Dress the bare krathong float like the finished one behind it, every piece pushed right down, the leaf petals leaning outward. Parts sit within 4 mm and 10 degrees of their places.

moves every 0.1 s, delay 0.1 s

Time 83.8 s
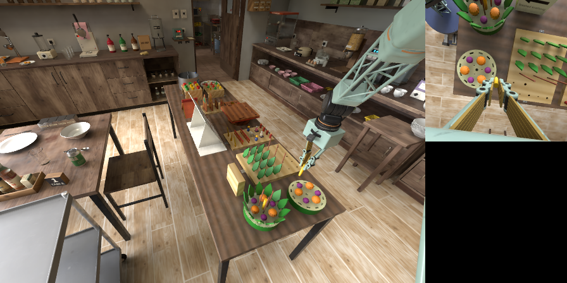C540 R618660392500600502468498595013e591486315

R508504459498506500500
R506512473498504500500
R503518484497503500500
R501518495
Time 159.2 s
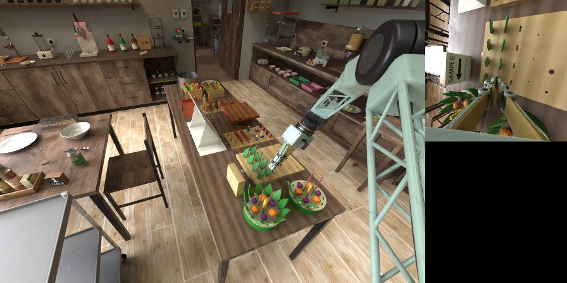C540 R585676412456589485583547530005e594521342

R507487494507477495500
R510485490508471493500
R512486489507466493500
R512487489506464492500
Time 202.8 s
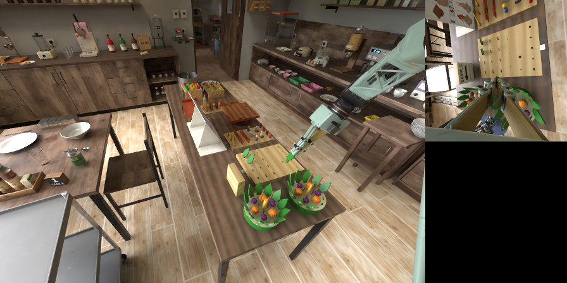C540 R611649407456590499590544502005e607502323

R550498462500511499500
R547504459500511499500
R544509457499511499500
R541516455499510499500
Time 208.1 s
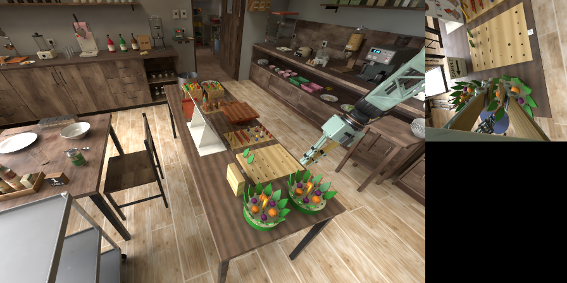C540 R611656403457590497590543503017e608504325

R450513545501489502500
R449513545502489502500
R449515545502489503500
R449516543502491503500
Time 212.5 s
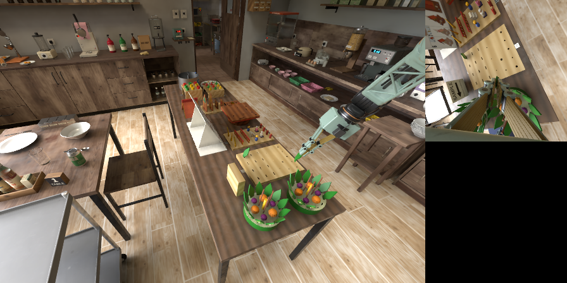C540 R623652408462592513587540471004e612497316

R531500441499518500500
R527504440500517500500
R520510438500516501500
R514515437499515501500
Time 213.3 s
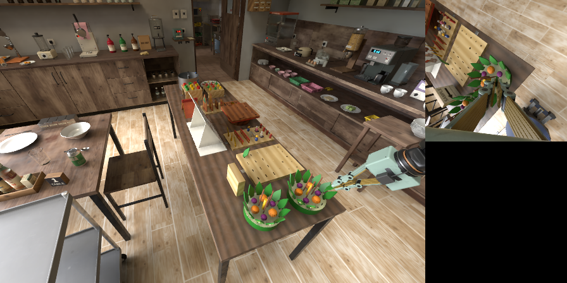C540 R639660364469589532565545439004e624483291

R498524490498502500500
R499518497
R499510500
R499505501
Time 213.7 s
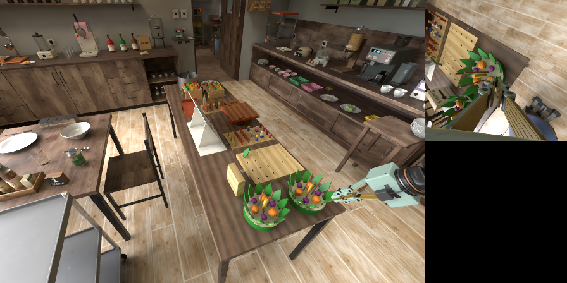C540 R638670357470589533561545435004e629488293

hold
R500500500
hold
hold
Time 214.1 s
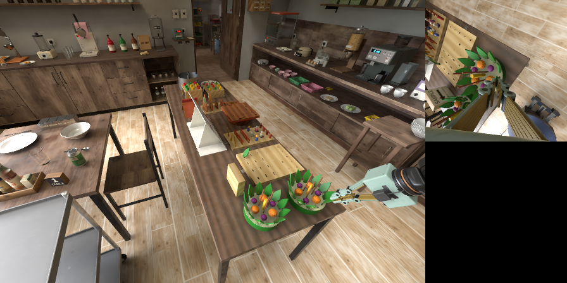C540 R638671357470590533562544435004e629488293

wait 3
R500504500
R500508501
R501510501
R501510500
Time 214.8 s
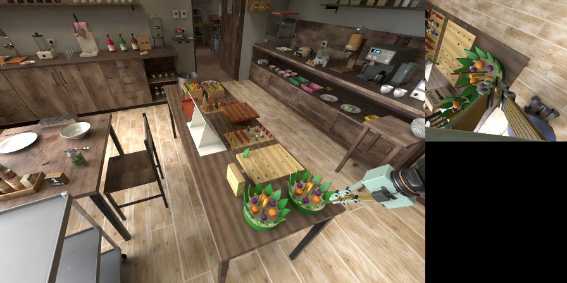C540 R638673358470590532562544435004e630490294

R500510500
R500511500
R500508500
R500505500
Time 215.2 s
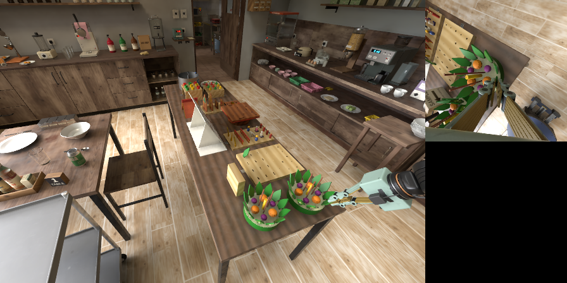C540 R639677358470590532562544435004e632493296

hold
R500502500
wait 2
R499502501500500500511
hold
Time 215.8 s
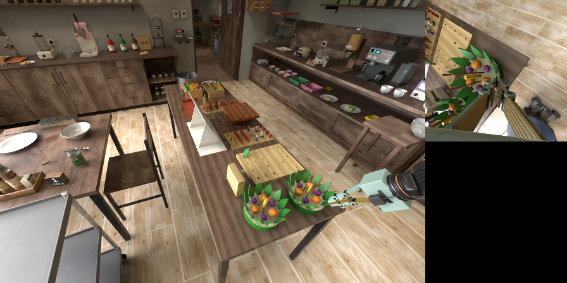C540 R639678358470590533562545435004e633493296

hold
hold
hold
hold
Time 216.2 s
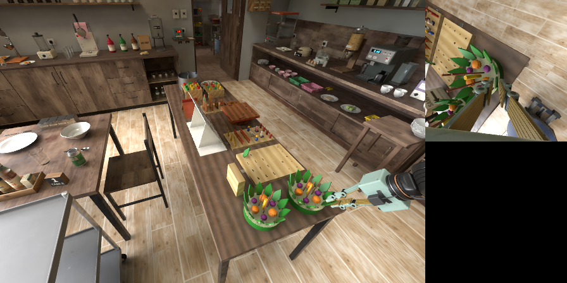C540 R638678358470590533562544435017e633494297

R504489496
R507478492
R508469491500499500500
R505467495499497500500
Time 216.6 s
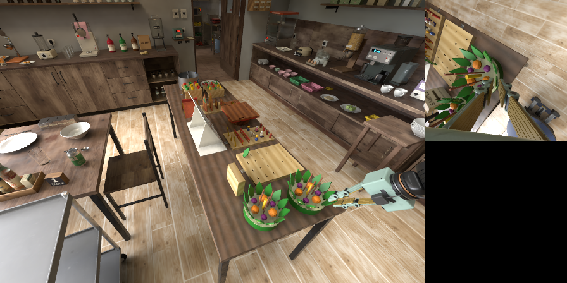C540 R640672356470590533562545435017e631488292

R498463505498494499500
R488458516498492499500
R477462531498489498500
R469469541498487498500
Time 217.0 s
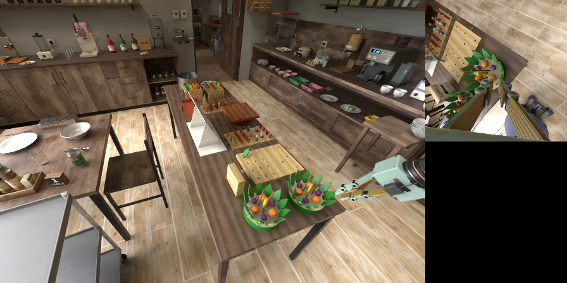C540 R638657359469591529568542440017e620480288

R462479549499485499500
R460487553499484499500
R459495554499483500500
R459501554500482500500
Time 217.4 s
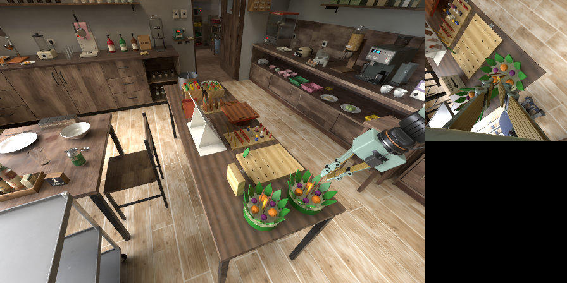C540 R625649376467592521579539452017e611480296

R460505553501482501500
R459507553501482502500
R459511554501482502500
R459513553501482502500
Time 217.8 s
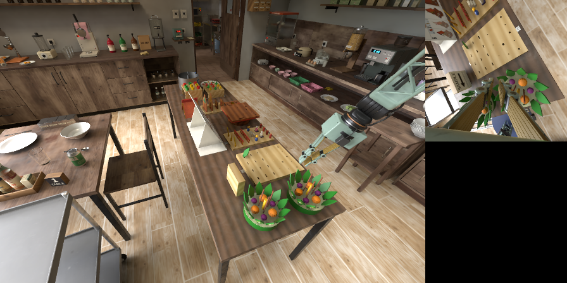C540 R607650400463593508589538476017e600493318

R460514552501482503500
R460515552502483503500
R460518552502483504500
R459518551502484504500
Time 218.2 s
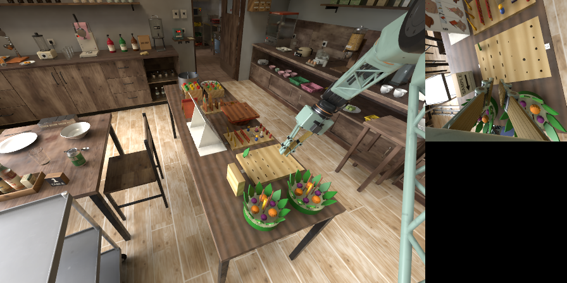C540 R593655418461592497592539496017e594506332

R460520551503485505500
R459521549503487505500
R462520545503489505500
R464520540502491504500
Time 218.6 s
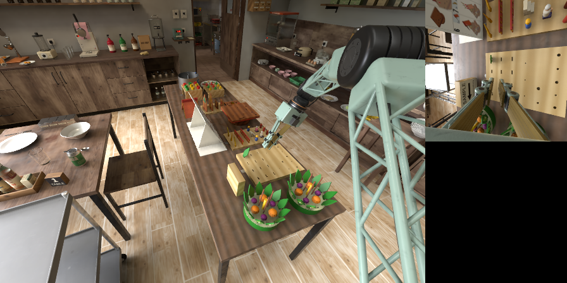C540 R575663441458590487588544519017e585535352

R471519530502493504500
R476519520503495503500
R485516510
R490513503502500502500
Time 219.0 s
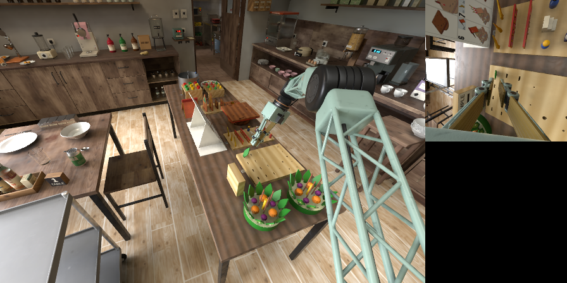C540 R564670452457588483584547529017e579550360

R496508500
R499505499
R500501499
hold
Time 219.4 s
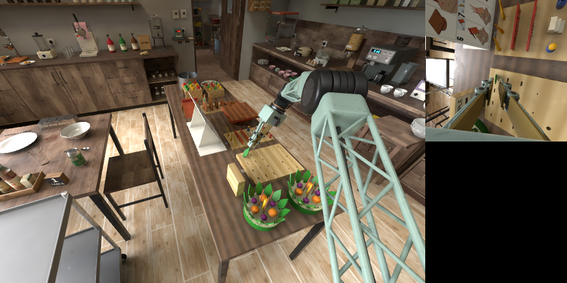C540 R562673452455588484583547529017e579550360

hold
hold
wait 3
R495509499
R490517497
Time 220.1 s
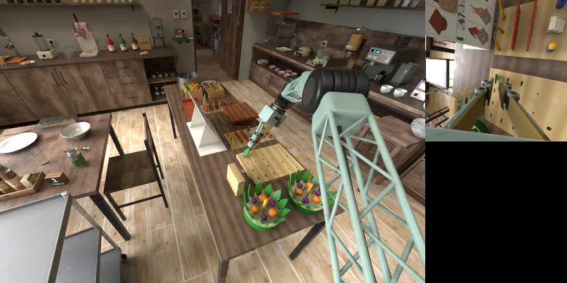C540 R561674452455588484583547529017e579550360

R488521496
R491516496500500500490
R495510498
hold
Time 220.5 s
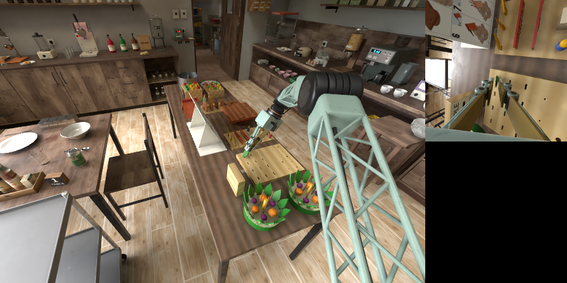C540 R558681450455588484583548529017e577552361

R499501500
R500500500
hold
hold
R501489500
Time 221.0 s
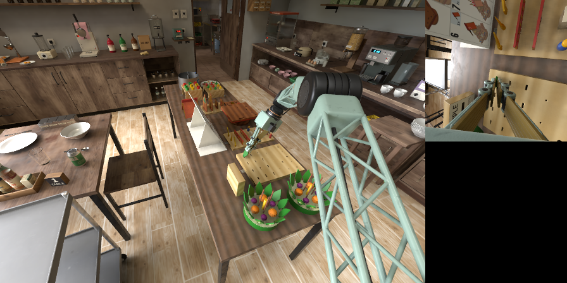C540 R558682450455588484583548529005e577552361

R501478499
R502470493500503498500
R503472485500506497500
R506473472499510496500
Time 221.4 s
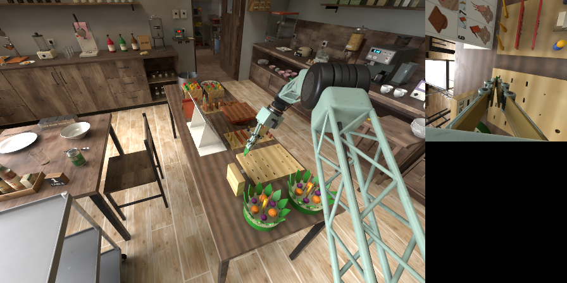C540 R558673448456589486585546526005e577546358

R510475462499512496500
R514478454498515495500
R517479450498517494500
R520481447498519494500
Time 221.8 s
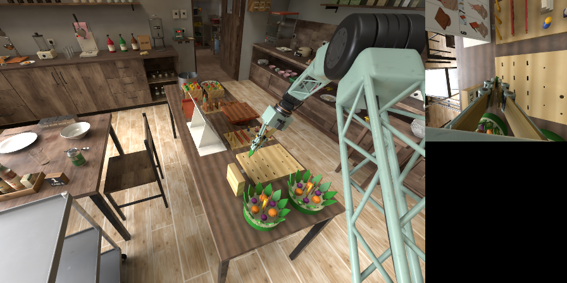C540 R563663430460591495591541506005e578514342

R524481445498521494500
R528483444498523494500
R530485444498525495500
R531487445498526496500
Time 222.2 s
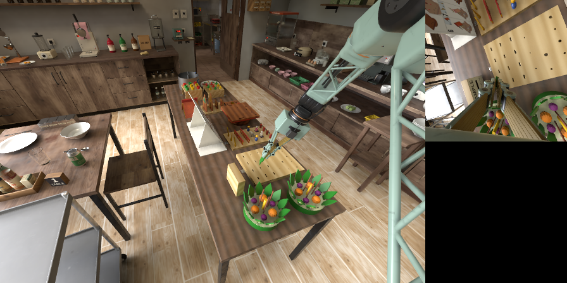C540 R574656408466594508590535475005e581491323

R534489446498526497500
R536490447499526497500
R538492449500526498500
R540495450500526499500
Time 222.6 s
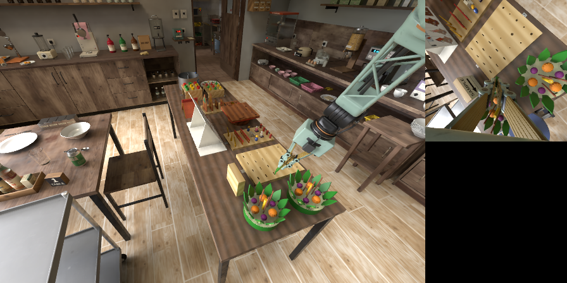C540 R588652386474594522575533444004e586476304

R542498451501526501500
R543501454501525501500
R543505457502522501500
R541509462502520502500
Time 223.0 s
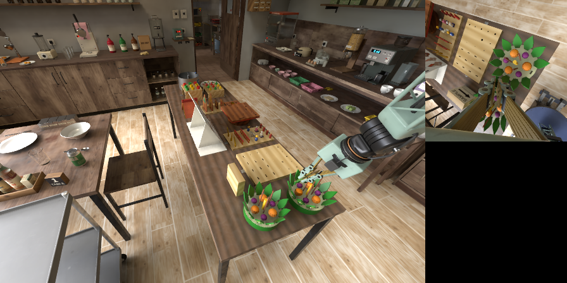C540 R606652367482592534551538423004e595469290

R541514466502518502500
R539517470501516502500
R535524476501514501500
R529528482501512501500
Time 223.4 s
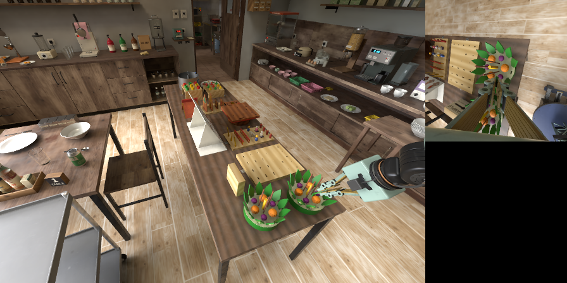C540 R620657355486590540532543415004e604470285

R519529490501509501500
R510525496500506500500
R503520499500503499500
R501515500
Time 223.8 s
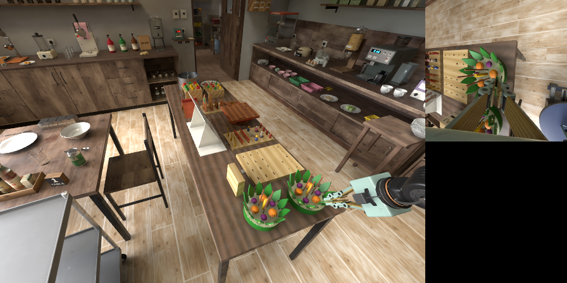C540 R627668351489589543521545413004e617479290

R501509500
R500504501
hold
hold
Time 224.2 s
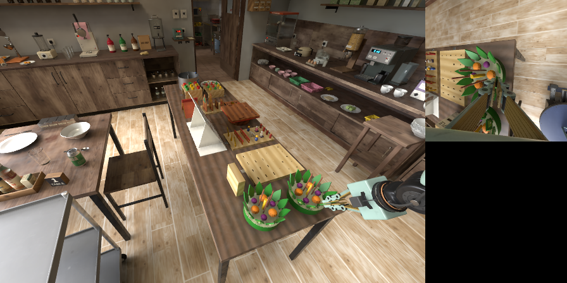C540 R627671351490590543521545413004e618481292

hold
hold
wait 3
R499504499
R499508499
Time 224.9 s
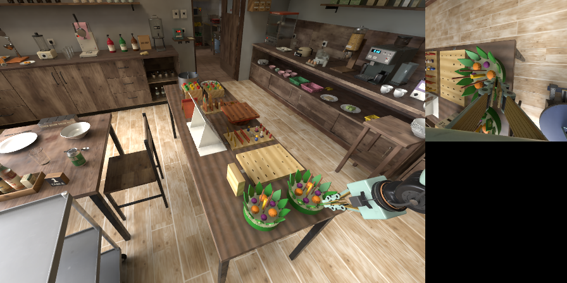C540 R627671351490590543521544413004e617481292

R500510500
R500509500
R500509500
R500510500
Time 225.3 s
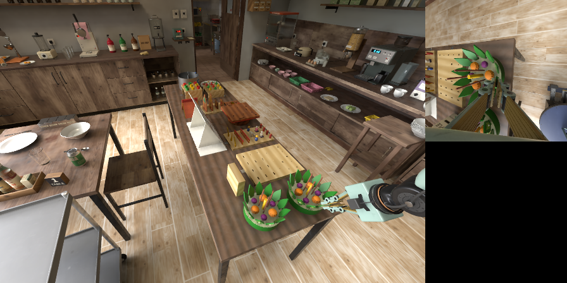C540 R627675351490590543521544413004e619483295

R500509500
R500506500
R500503500
hold
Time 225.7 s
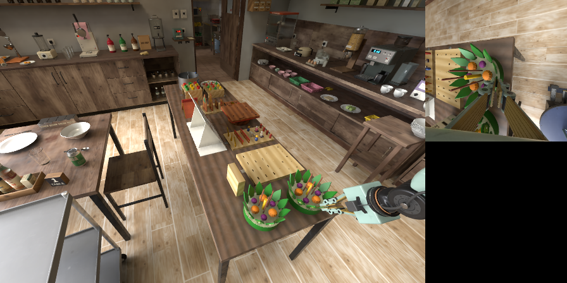C540 R627678351490589543521545413004e621486297

hold
R500501500500500500511
hold
hold
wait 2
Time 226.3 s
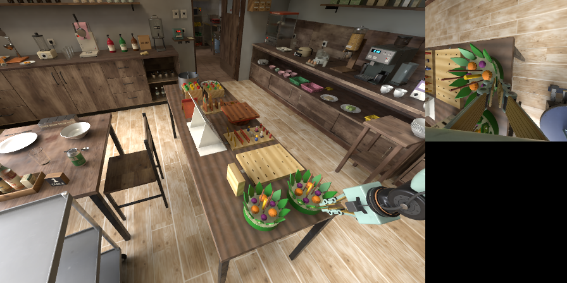C540 R627678351490589544521545413017e622486297

hold
hold
hold
R501490495
R502480491
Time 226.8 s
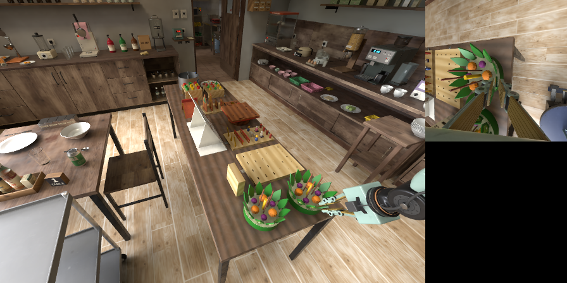C540 R627677350490590543521545413017e621485296

R502474488
R502474490500500500540
R502468491499500501540
R502459491499500501540
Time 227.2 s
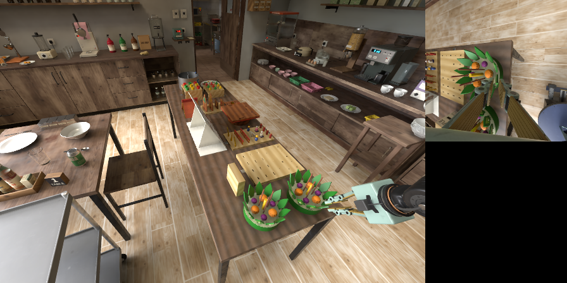C540 R628665346490589544521545413017e616476286

R502451490500500500540
R502448489500500500540
R502452489500499500539
R503461491
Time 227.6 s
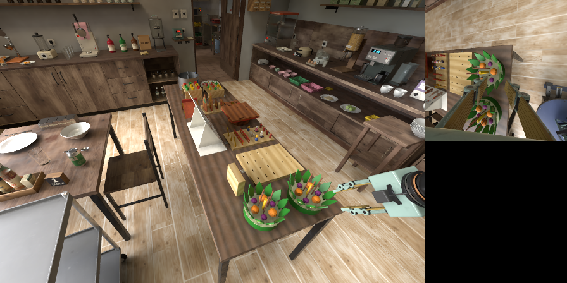C540 R629645342491589544521545413070e604462269

R502475493
R501484495499500501500
R501493498
R501496499
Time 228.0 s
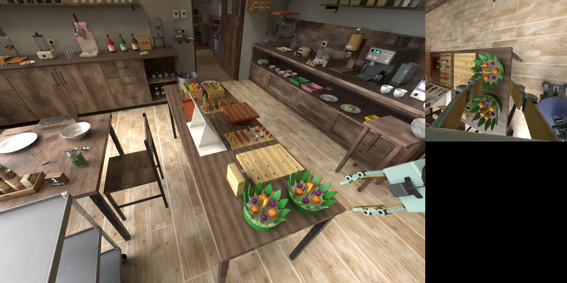C540 R629637339490590543521544413080e600457262

hold
hold
hold
hold
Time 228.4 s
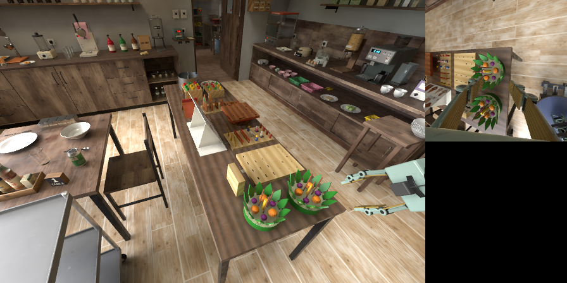C540 R629637339490590543521544413080e599457261

hold
hold
hold
hold
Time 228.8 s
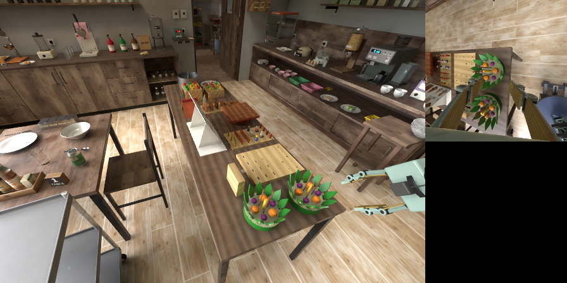C540 R629637339490590543521544413080e600457261

hold
hold
hold
hold
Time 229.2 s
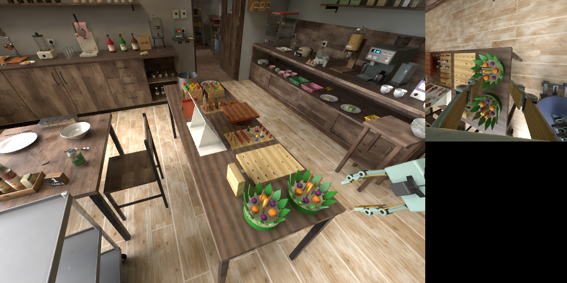C540 R629637339490590543521544413080e600457262

done
